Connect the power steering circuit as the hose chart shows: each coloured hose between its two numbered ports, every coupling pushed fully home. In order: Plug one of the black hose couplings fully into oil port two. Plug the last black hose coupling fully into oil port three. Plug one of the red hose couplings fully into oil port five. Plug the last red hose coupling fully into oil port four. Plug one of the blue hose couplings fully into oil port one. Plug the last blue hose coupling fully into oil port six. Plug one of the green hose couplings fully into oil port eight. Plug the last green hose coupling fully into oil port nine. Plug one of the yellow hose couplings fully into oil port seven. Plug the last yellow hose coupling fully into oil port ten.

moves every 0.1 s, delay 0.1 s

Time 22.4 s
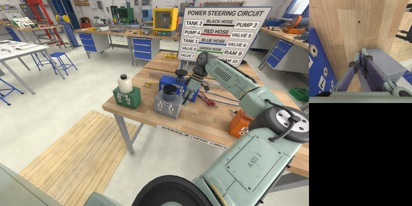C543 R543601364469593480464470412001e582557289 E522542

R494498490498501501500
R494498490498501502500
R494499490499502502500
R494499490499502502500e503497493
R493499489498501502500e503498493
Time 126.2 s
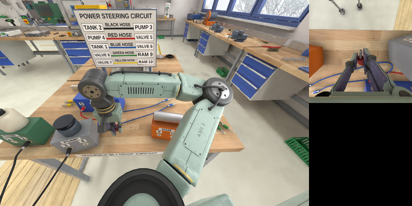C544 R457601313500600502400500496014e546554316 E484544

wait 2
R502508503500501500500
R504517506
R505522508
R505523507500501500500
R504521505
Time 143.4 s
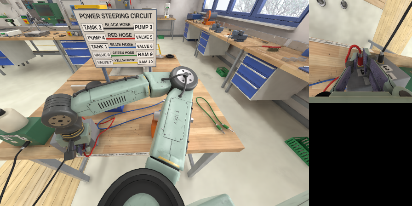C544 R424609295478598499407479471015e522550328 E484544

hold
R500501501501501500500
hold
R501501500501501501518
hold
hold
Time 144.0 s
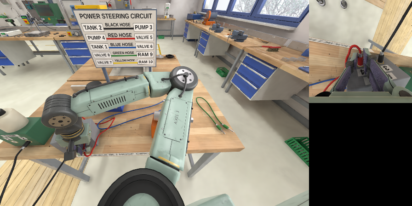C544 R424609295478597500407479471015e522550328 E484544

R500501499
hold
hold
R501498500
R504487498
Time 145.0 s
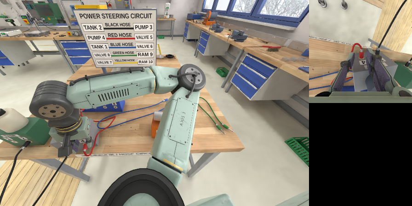C544 R429596295478597501406479474033e528546324 E484544

R525481525500511497500
R525489527500512498500
R530497532500514498500e530503482
R536502537499517497500
R539504539499518497500
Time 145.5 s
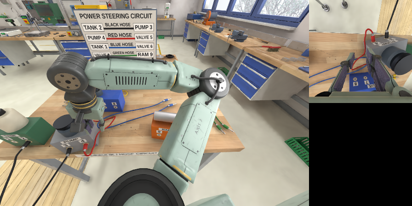C544 R443586308481598505402481495033e542546316 E484544

R539505540499518497500
R538505539500518497500
R538504540500518497500e520502481
R539504541499518497500e517500482
R539504540499518497500e513500485
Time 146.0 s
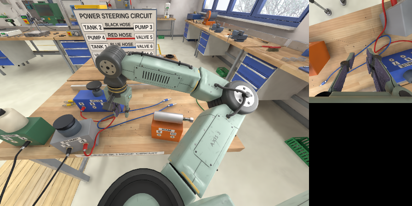C544 R464588330488599508405486528033e557551306 E484544

R539504540500518497500e510500488
R539504540500518497500e508499490
R539505540500518497500e505498493
R539505540500519496500
R538504539500518497500
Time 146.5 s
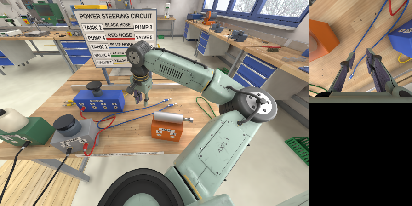C544 R485591351496600509419491558033e563551299 E484544

R538505540500518497500
R538508540499518497500e496499504
R538512540499518497500e495500506
R535518537499516498500e495505508
R531523533500514498500
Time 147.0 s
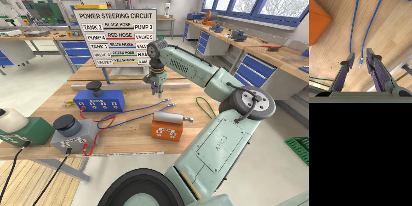C544 R506594372503600506442497582033e562551301 E484544

R519523521500509498500
R508519511501505499500
R501512504
R500505501
R500502500500500500500
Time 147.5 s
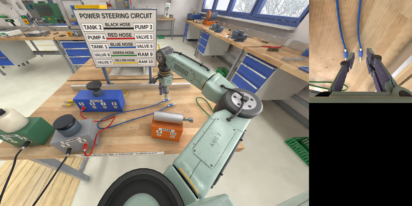C544 R515604382505600505455498590033e561556304 E484544

hold
hold
hold
R501508502499502499500
R503517504499503499500
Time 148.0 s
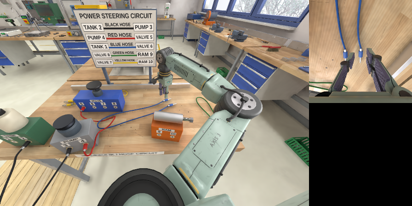C544 R515605382506600504456498590033e561556304 E484544

R503523504e500508503
R502523502500502500500e501509502
R500520501500501500500e501508501
R500517500500500500467
R500510500
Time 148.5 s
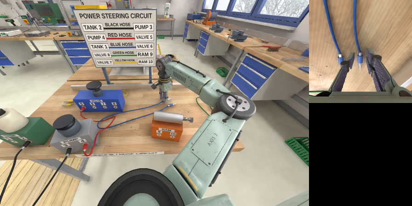C544 R516616383507600503459500591033e561561305 E484544

hold
hold
hold
hold
hold
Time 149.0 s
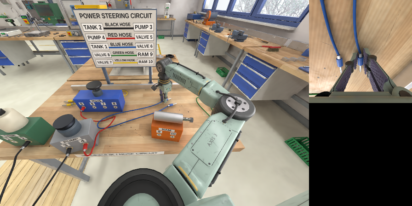C544 R516618383506600503459500591015e561562305 E484544

hold
R500499500
R500489500
R498477499
R488471491
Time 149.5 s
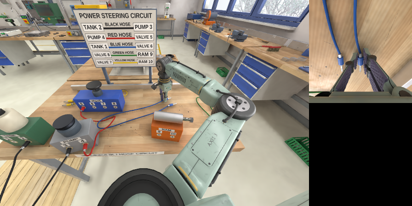C544 R516615383506600503459500591014e561561305 E484544

R476471483e496482499
R465477476e495483500
R459481472e494485501
R457484470e492487503
R459485471e490487505
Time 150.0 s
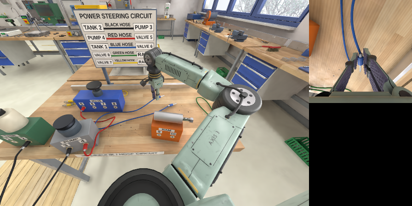C544 R500602372507600504459500591014e559553305 E484544

R458485470
R457485470
R457485472
R456486474e479485512
R453489476e474485514
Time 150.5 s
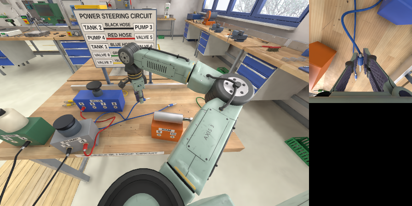C544 R477594356507600503459500591014e552547309 E484544

R451492480500498500500e470488517
R448495485500496500500e465491520
R448497490500496501500e461494521
R446500492500495501500e458496520
R446500493500495501500e456496518
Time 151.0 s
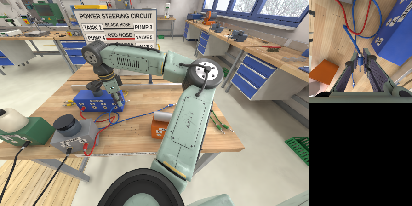C544 R450590347507600503454500589014e534540318 E484544

R446500494500495501500e454498517
R446500494500495501500e454499514
R446501493500495501500e452500511
R446501492501494501500e451501508
R448500491501492501500e453503506
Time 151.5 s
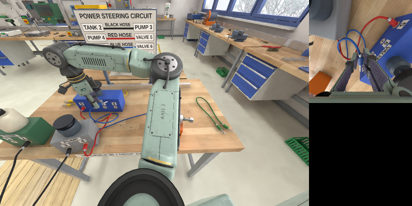C544 R421591343507600503445501584014e508539327 E484544

R449499488501490501500e453503503
R452499482500486501500e457502500
R454498476500481501500e459503498
R460498472500477501500e465504497
R463497469500475501500e467503495
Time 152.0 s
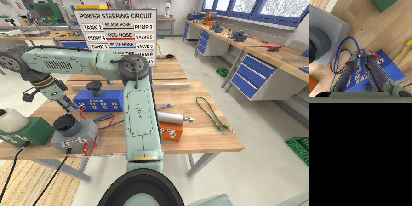C544 R395590334506600505425501566014e483540328 E484544

R465497468500474501500e468501493
R467497468500474500500
R473498474500479500500
R479498480500484501500
R489499489499491501500
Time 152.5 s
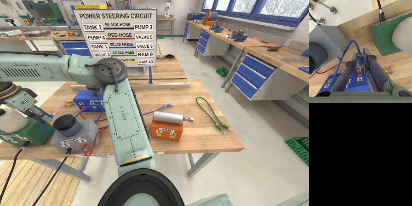C544 R378589319503600507404501528014e466542324 E484544

hold
hold
hold
R497498487500499499500
R494497474499497498500
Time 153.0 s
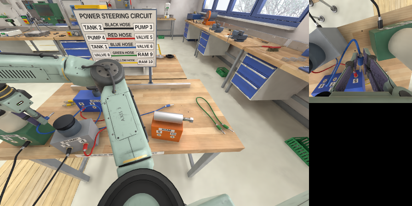C544 R376588316502600507403501522014e463542324 E484544

R492497465499496497500e483495490
R492499461499496497500e481496489
R492503459499496496500e479499488
R491507461498496496500e478501488
R488511463498495496500
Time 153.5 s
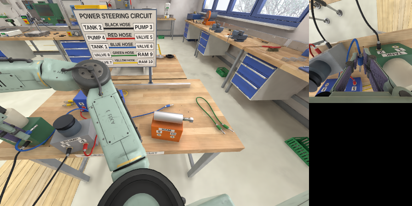C544 R372588296508600506401507515014e454541319 E484544

R485514465498495497500
R477517474498495497500
R469517485499495497500
R464517492499495497500
R462516497499496497500
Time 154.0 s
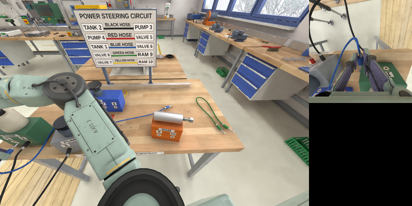C544 R359596283515599504401514505014e438546310 E484544

R461515500500496497500e465513465
R462516500500496498500
R468516501501496499500
R476517505501497499500
R486516509
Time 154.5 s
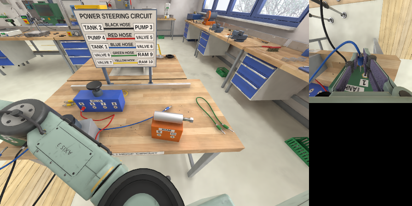C544 R341605282521598504402521498014e419555291 E484544

R495514510
R499508508
R500503503
hold
hold
R499500501
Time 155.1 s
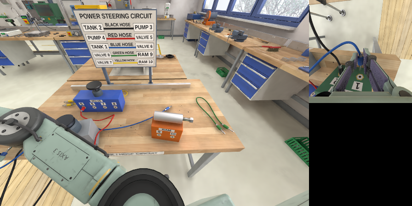C544 R339610286521598504402521497014e416559288 E484544

hold
hold
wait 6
R500500500500499500500
R501498502501498500500
R501497504502498500500
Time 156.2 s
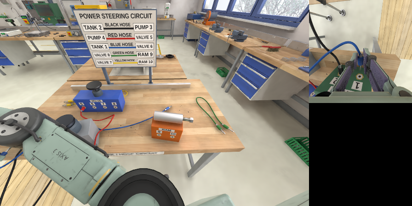C544 R338610286521598504402521497014e416559287 E484544

R501497505502498500500
R501499506
R500500506
R500500506
R500500506
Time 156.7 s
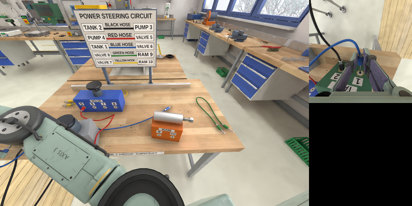C544 R339609289520598507402521495014e416558288 E484544

R500500506
R499500506
R499501506
R500501506
R500500506
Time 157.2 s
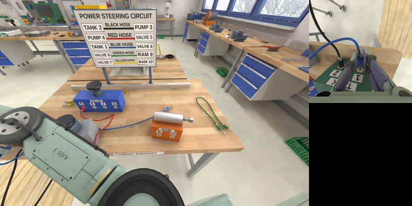C544 R339609292521598507402521495014e416559288 E484544

R500500507
R500501507
R500501508
R500501508
R500501509
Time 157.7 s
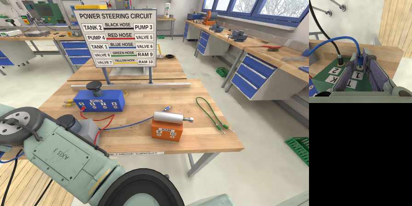C544 R339609294520598507402521494014e416559288 E484544

R500501510
R500501512
R500501512
R500501511
hold
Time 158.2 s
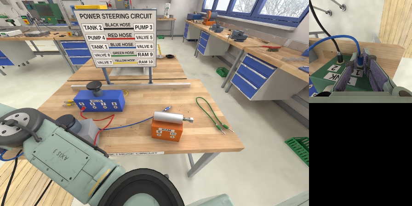C544 R339609297520598506402521494014e416560288 E484544

hold
R500501504
R500501503501500500518
R500501502
hold
hold
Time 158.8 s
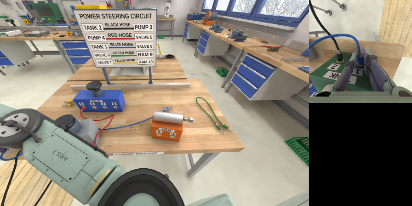C544 R339609298521598507402521494019e416560287 E484544

hold
R500499500
R500498500
R498489497
R496478494500500500486
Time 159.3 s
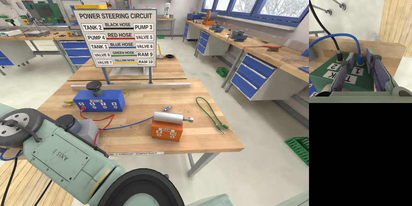C544 R339609298521598507402521494033e416560287 E484544

R497468492501500501500
R502467492502500501469e502480493
R511475494502500501500
R520486495503500502500
R528494495503500503500
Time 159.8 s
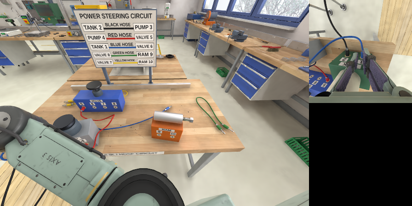C544 R340594294519598509402520495008e417552285 E484544

R537497493504500503500
R544499492505500504500e543481542
R547500491505499504500e544480535
R549500490505499504500e543482529
R550500490505500504500e542484524
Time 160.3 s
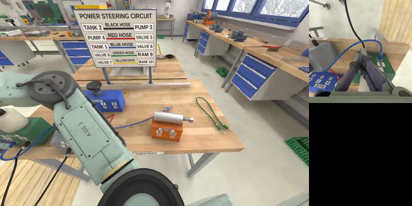C544 R359593290512597519401513495000e438542307 E484544

R550500490505500504500e537495523
R550500490505500504500e534501522
R548500491505500504500e533497517
R545500491505500503500e531491510
R539503492505500502500
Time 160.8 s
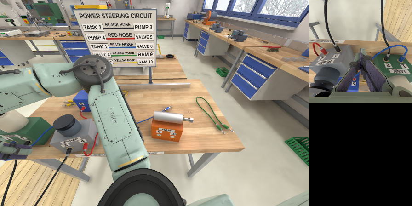C544 R386593285503595530400504495000e458537319 E484544

R532508493504500502500e517503509
R524510495502500501500e508514511
R518510496501500501500e505515510
R512507498501500500500
R505503499501500500500
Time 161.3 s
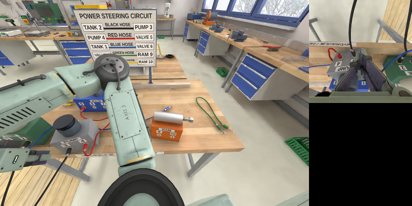C544 R402597282498593536400500495000e467539324 E484544

hold
hold
R500500500
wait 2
R500505504
R499511507
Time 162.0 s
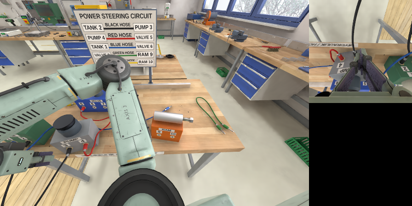C544 R403597282498593537400500495000e467539324 E484544

R499514509
R499513509
R499512509
R499511508
R498506508
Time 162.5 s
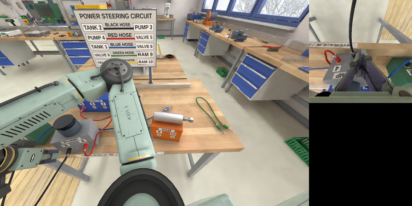C544 R403604286498593537400500495000e469543326 E484544

R498501507
R499499506
R498499506
R498498507
R497497508
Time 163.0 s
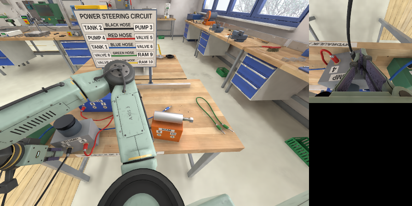C544 R402606289498593536400500495000e470545327 E484544

R497497509
R496497510502503501500
R495498511502504501500
R495498511502504501500
R495498512502504500500
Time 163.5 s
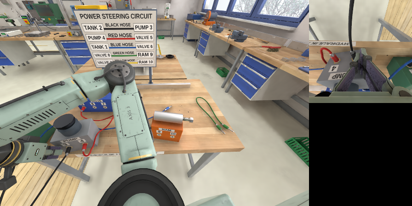C544 R401605290499593535400500496000e470545328 E484544

R495499512502504500500
R496499512503504500500
R496500512503504501500
R496500513502504501500
R496500514502504500500
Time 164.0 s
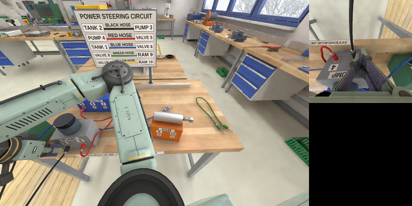C544 R399605292501593536400500501000e469545327 E484544

R496500514502505500500
R497500513502505500500
R497501514502504500500
R497501514503504500500
R497501515503505500500
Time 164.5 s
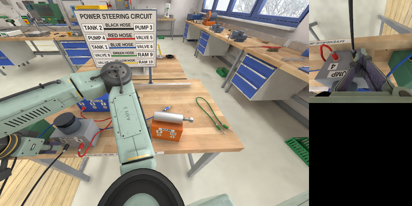C544 R397605294503594535400500506000e468546327 E484544

R498501515502505500500
Re502496499
hold
hold
hold
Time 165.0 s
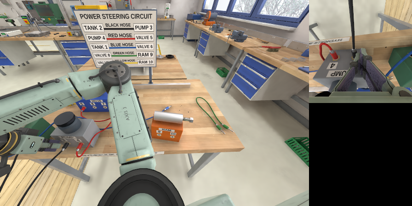C544 R395605296503594535400500510000e468545327 E484544

R501501502
R500498495
R500489489
R499477484
R500469483
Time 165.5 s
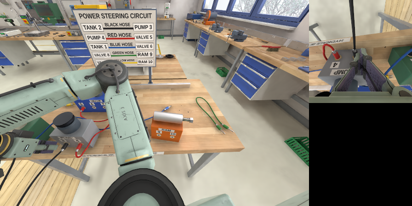C544 R395601293504593537401500511000e466544325 E484544

R502464485500501500518
R512462498499503500500e512481495
R523461510498505500533
R530461518498506500500
R532464520498506500500
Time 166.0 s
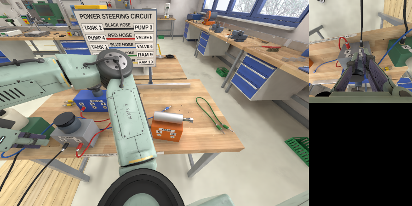C544 R402581291505594535401499516014e470535322 E484544

R529473519498506500500
R528481518498506500500
R531489520498506500500
R536495522497507500500
R540502525497508500500e550502501
